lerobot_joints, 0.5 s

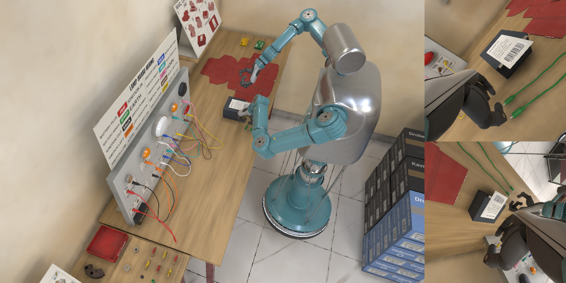R joints 114 55 -128 117 57 -23 -71, 540 -198 206, 92 7 -38, -32 69 -64, 13, tips 18 27 106, 17 67 108, 6 43 74. L joints 56 12 -77 97 27 -87 68, 435 -16 50, -18 3 -98, -97 15 18, 12, tips 18 -28 107, 17 -66 108, 6 -43 74. Torso joints 354. Base. Camera 242 1184 1329, 20 -61 -77, -95 -32 0
{"right_j1.pos": 113.8, "right_j2.pos": 54.7, "right_j3.pos": -128.5, "right_j4.pos": 116.5, "right_j5.pos": 57.0, "right_j6.pos": -23.1, "right_j7.pos": -70.9, "right_grip.pos": 13, "right_thumb_x.pos": 17.6, "right_thumb_y.pos": 27.2, "right_thumb_z.pos": 106.2, "right_index_x.pos": 17.3, "right_index_y.pos": 66.6, "right_index_z.pos": 107.5, "right_middle_x.pos": 6.2, "right_middle_y.pos": 43.3, "right_middle_z.pos": 74.3, "left_j1.pos": 55.7, "left_j2.pos": 12.2, "left_j3.pos": -77.2, "left_j4.pos": 96.8, "left_j5.pos": 27.0, "left_j6.pos": -86.6, "left_j7.pos": 68.5, "left_grip.pos": 13, "left_thumb_x.pos": 17.5, "left_thumb_y.pos": -27.6, "left_thumb_z.pos": 106.6, "left_index_x.pos": 17.4, "left_index_y.pos": -66.2, "left_index_z.pos": 107.6, "left_middle_x.pos": 6.5, "left_middle_y.pos": -43.3, "left_middle_z.pos": 74.1, "t1.pos": 353.6, "forward.pos": 0.0, "left.pos": 0.0, "turn_left.pos": 0.0}

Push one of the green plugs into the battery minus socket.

{"right_j1.pos": 114.0, "right_j2.pos": 54.7, "right_j3.pos": -128.6, "right_j4.pos": 116.5, "right_j5.pos": 57.2, "right_j6.pos": -23.0, "right_j7.pos": -71.0, "right_grip.pos": 14, "right_thumb_x.pos": 17.6, "right_thumb_y.pos": 27.2, "right_thumb_z.pos": 106.2, "right_index_x.pos": 17.1, "right_index_y.pos": 67.0, "right_index_z.pos": 107.5, "right_middle_x.pos": 6.1, "right_middle_y.pos": 43.3, "right_middle_z.pos": 75.0, "left_j1.pos": 52.3, "left_j2.pos": 11.4, "left_j3.pos": -80.7, "left_j4.pos": 89.7, "left_j5.pos": 23.0, "left_j6.pos": -78.6, "left_j7.pos": 69.4, "left_grip.pos": 12, "left_thumb_x.pos": 17.6, "left_thumb_y.pos": -27.4, "left_thumb_z.pos": 106.5, "left_index_x.pos": 17.4, "left_index_y.pos": -66.6, "left_index_z.pos": 107.1, "left_middle_x.pos": 6.5, "left_middle_y.pos": -44.0, "left_middle_z.pos": 74.4, "t1.pos": 352.8, "forward.pos": 0.0, "left.pos": 0.2, "turn_left.pos": 0.0}
